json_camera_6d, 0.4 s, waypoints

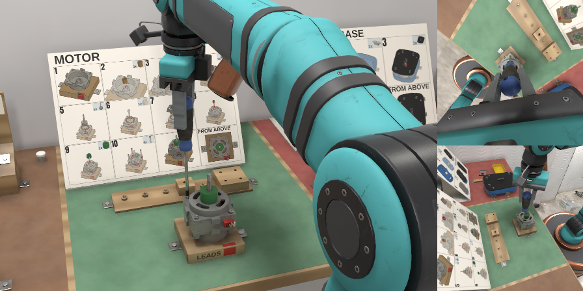R -60 -50 908, -2 87 49, 24 -47 85, 33. Camera 655, 2 -87 -49
{"arm": {"position": [-0.060, -0.050, 0.908], "rotation": [-0.971, -0.135, 0.196, 0.237, -0.472, 0.849], "gripper": 0.033}}

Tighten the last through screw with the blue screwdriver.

{"arm": {"position": [-0.058, -0.050, 0.912], "rotation": [-0.564, -0.407, 0.719, 0.826, -0.260, 0.500], "gripper": 0.001}}
